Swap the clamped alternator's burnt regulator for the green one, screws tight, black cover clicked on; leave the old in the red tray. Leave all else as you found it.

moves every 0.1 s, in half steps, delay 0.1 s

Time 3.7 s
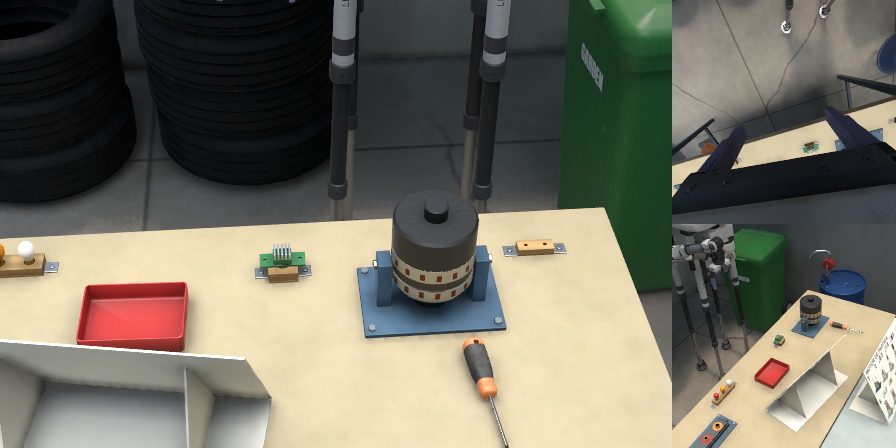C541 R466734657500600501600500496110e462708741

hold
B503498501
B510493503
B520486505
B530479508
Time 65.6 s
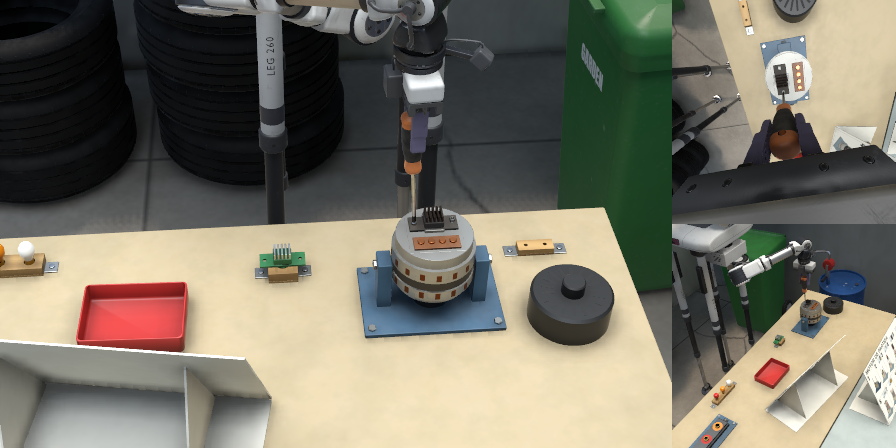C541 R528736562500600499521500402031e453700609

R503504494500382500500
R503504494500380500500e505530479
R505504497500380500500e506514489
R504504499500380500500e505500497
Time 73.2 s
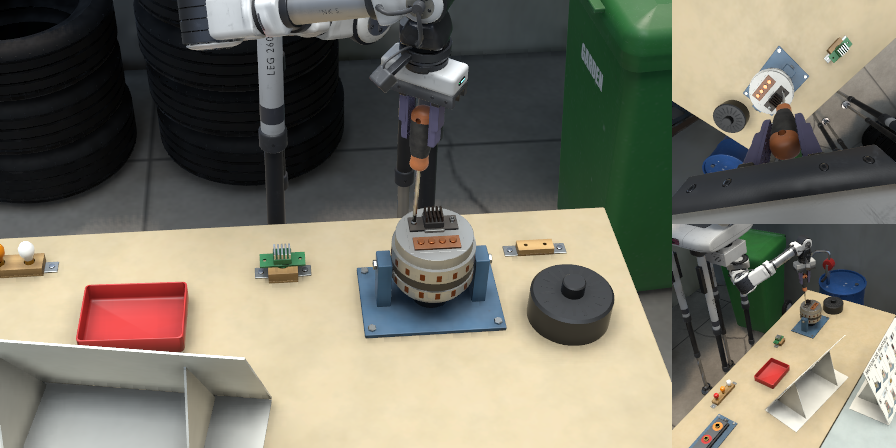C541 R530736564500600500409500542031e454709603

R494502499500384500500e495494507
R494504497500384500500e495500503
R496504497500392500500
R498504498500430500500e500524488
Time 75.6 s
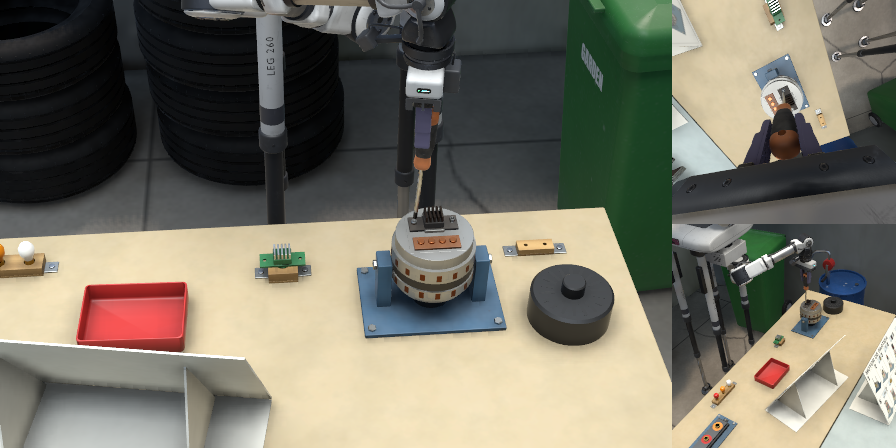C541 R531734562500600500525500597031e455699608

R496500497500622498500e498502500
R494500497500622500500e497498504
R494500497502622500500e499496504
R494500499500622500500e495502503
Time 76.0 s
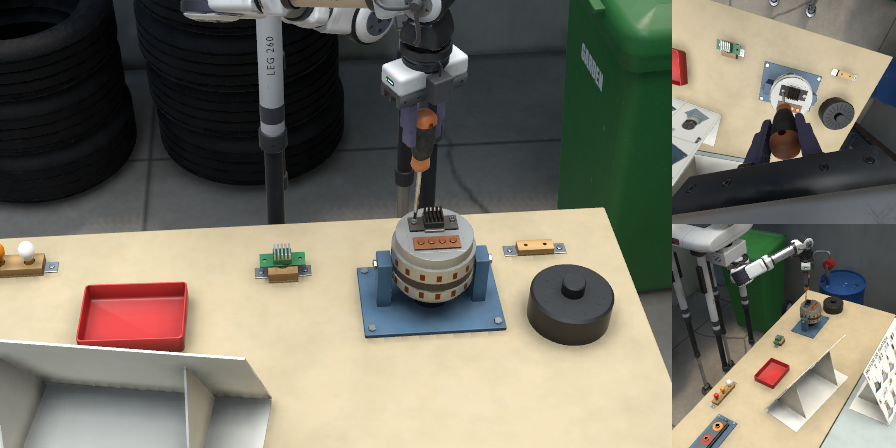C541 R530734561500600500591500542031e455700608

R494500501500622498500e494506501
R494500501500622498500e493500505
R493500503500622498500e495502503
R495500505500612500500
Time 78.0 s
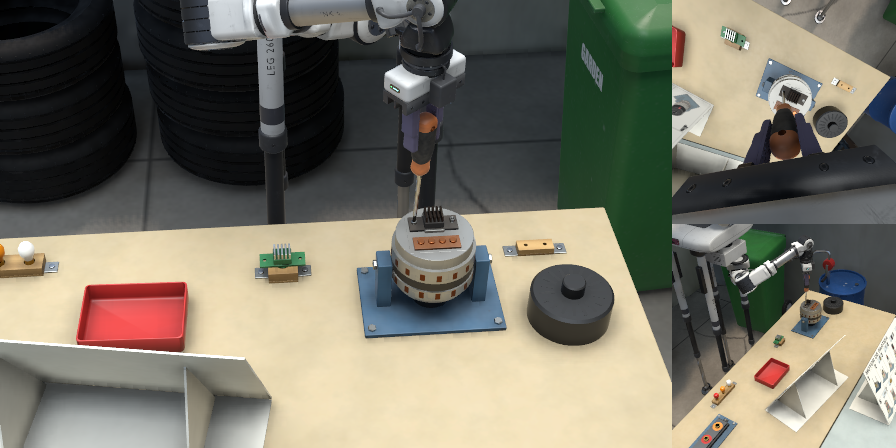C541 R530736561500600500568500573031e455708602

R501504504500384500500e498500502
R501504506500384500500e495502503
R499504506500382500500e496512497
R499504506500382500500e496508499
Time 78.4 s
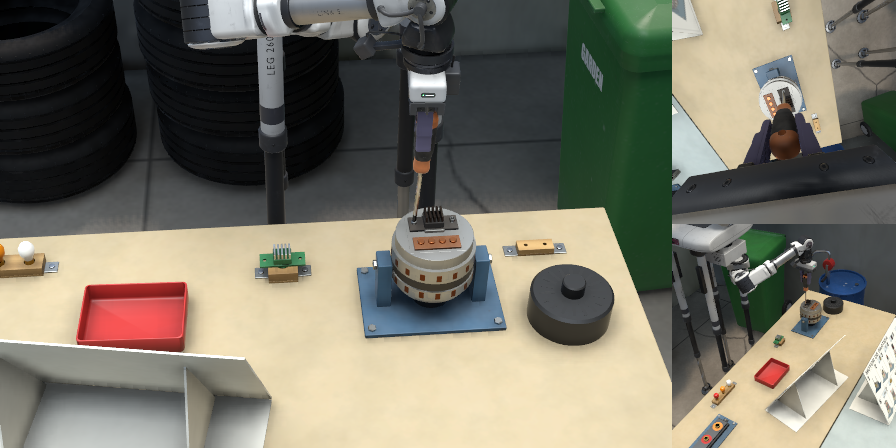C541 R531736563500600500491500600031e455708602

R497504504500384500500e495502503
R497504504500384500500e493498507
R495504503500382500500e493498507
R495504503500382500500e493498507
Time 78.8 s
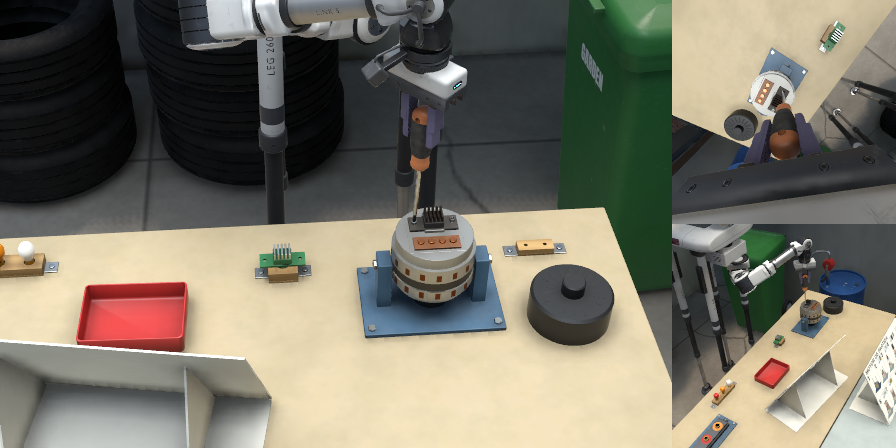C541 R530736564500600500420500560031e454709603

R494504501500382500500e494508501
R494504499500382500500e495502503
R494502497500384500500e497514495
R494502497500392500500e500528486
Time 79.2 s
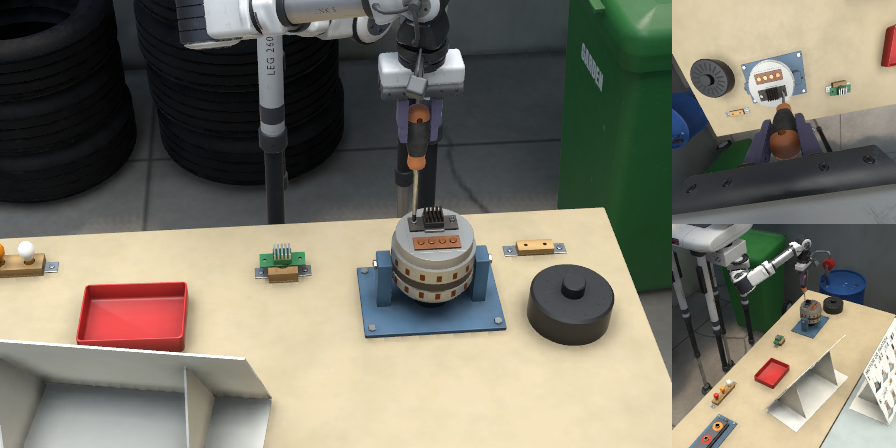C541 R529736564500600500402500480031e453709604

R496504497500430500500
R498504500500472500500
hold
hold
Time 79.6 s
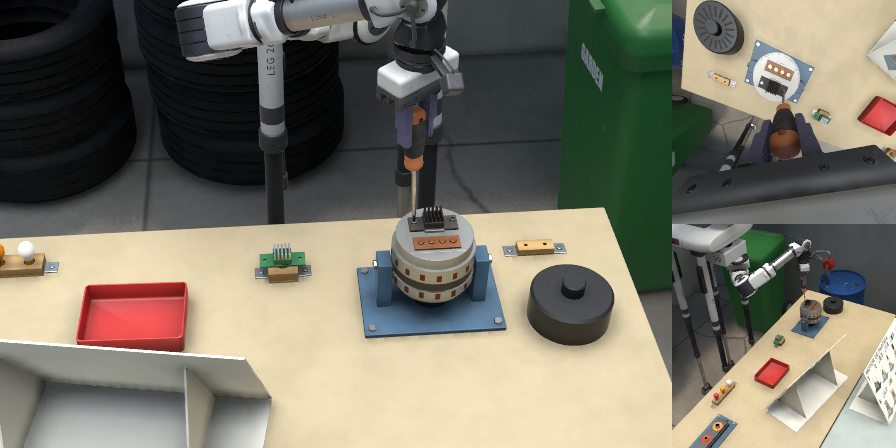C541 R528736564500600500424500434031e453713602

R500494500
R500486500500508500500
R504486501500548500500e502470512
R506492503500592500500e500452524
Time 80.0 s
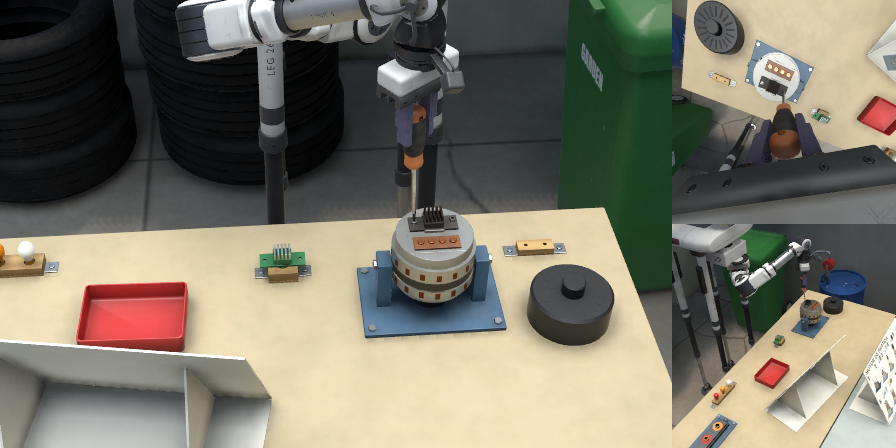C541 R528734563500600500423500436031e453712602

R506498503500616500500e499446532
R506500501500620498500e503446533
R506500499500622498500e505466519
R506500499502622498500e505484507
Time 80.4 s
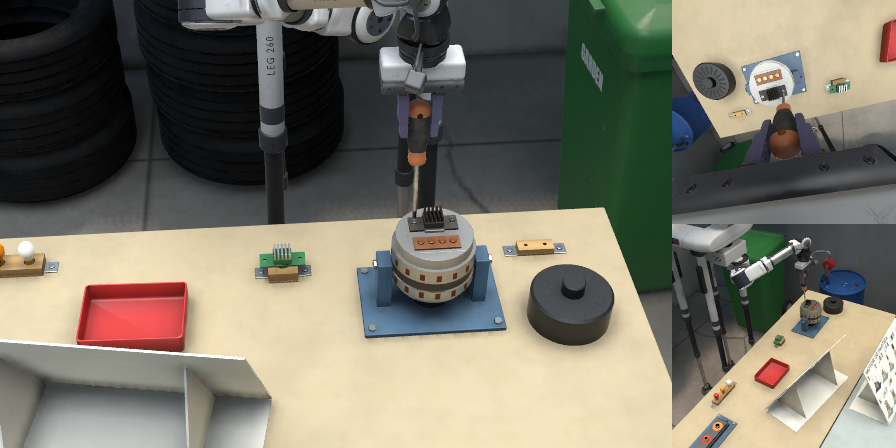C541 R529734564500600500400500505031e454702608

R507500497502622498500e506494499
R505500495500622500500e505502493
R503500494500622500500e505502493
R503500494500620500500e504498499
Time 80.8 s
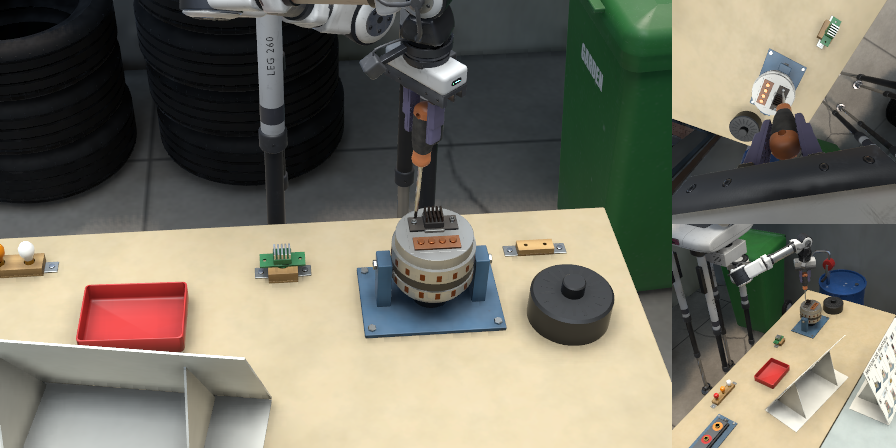C541 R531734563500600500441500581031e455700608

R501500494502620500500e505502495
R499500494500622500500e501506494
R497500493500622498500e500496502
R497500495500622498500e500498502
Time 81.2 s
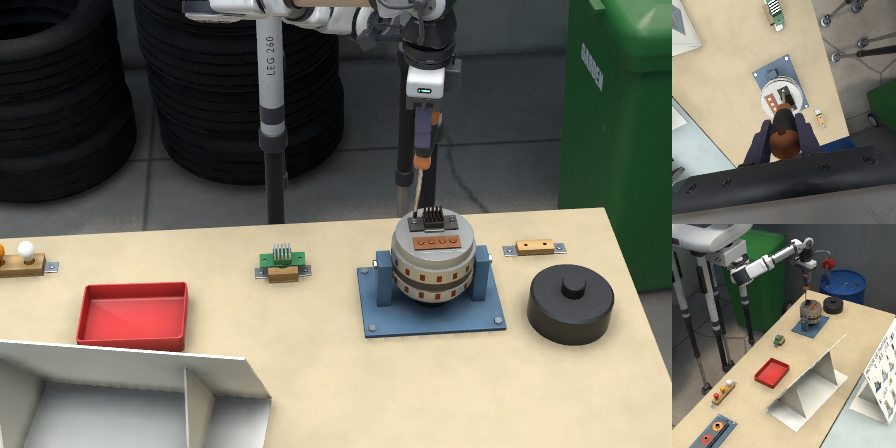C541 R531734562500600500525500597031e455700607

R497498495500622498500e500500500
R497500495500622500500e500498502
R494500497502622500500e498502502
R494500501502622498500e497498506
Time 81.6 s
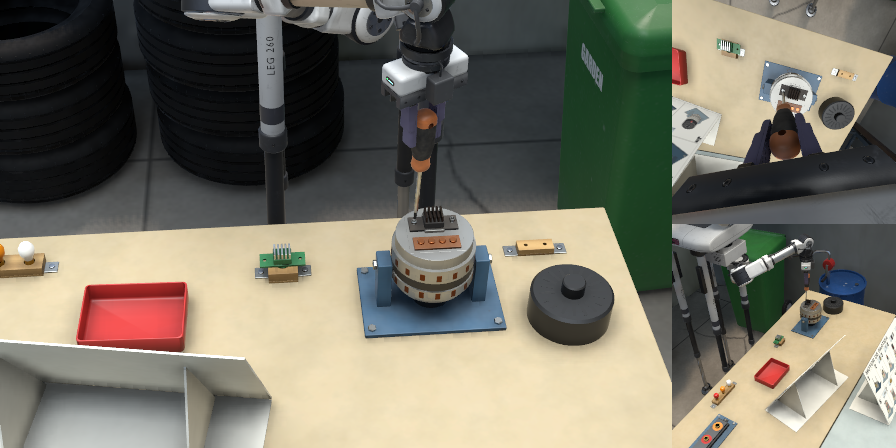C541 R530734561500600500591500543031e455699608

R494500501500622498500e495496507
R494498501500622500500e495500503
R493500503500622500500e494506501
R495502503500614500500e496504501
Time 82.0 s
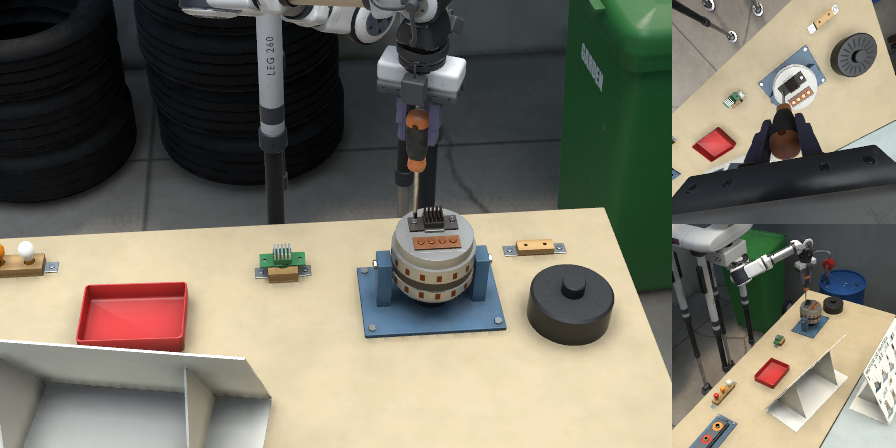C541 R529734561500600500590500457031e454699608

R497506504500572500500
R500510502500528500500
R500510500
R500506500500496500500
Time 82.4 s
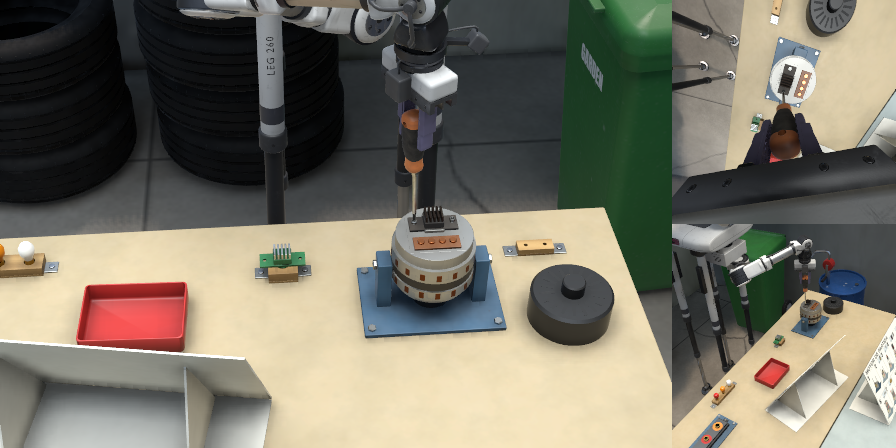C541 R528735562500600500555500416031e453700609

R500504498500472500500
R500504498500444500500
R503504496500416500500e501526482
R505504497500396500500e503528480
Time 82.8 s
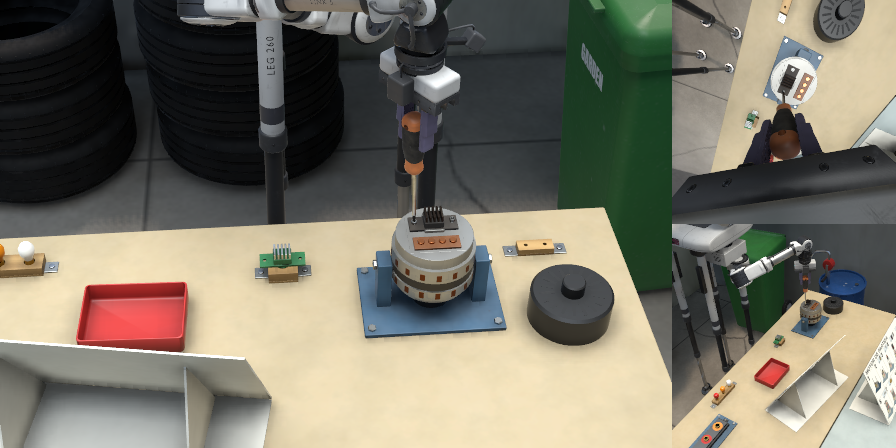C541 R528736561500600500570500428031e453703607

R505504497500384500500
R507504497500382500500e505528479
R506504499500382500500e504512490
R506504501500382500500e502496500
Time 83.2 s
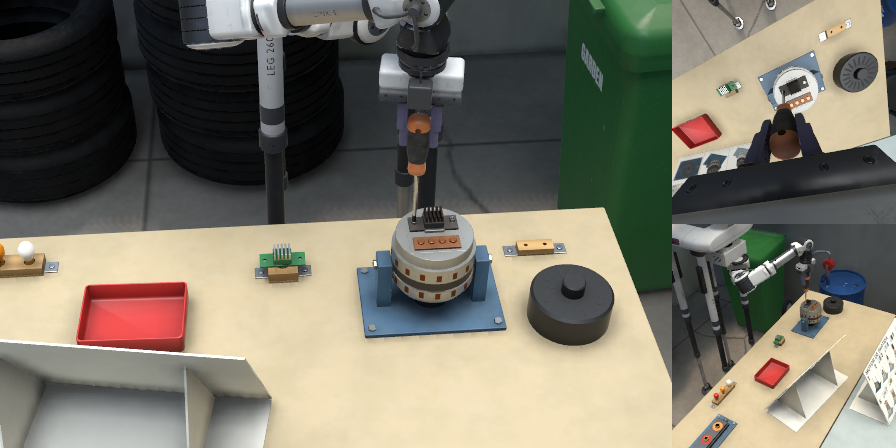C541 R529736561500600500600500499031e454709603

R506504503500382500500e501508494
R506504503500384500500e500504498
R504504503500384500500e500504498
R503504505500382500500e498500502
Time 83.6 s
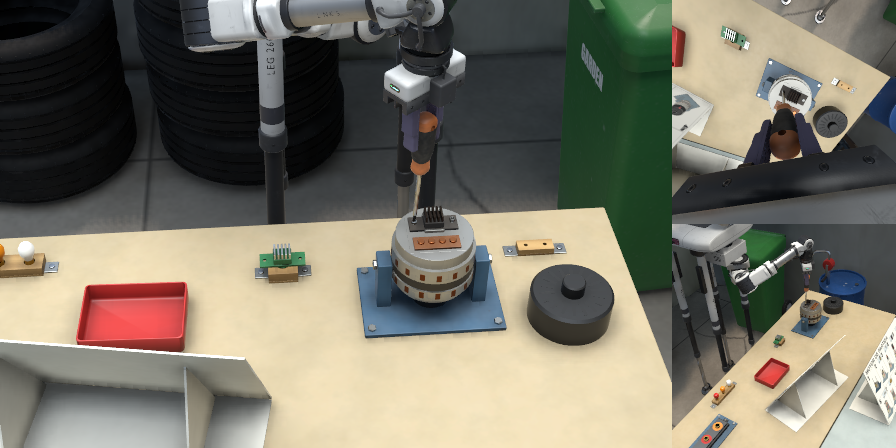C541 R530735561500600500568500573031e455709602

R501504504500382500500e498498502
R501504506500382500500e498504500
R499504506500382500500e495502503
R499504506500382500500e495502503
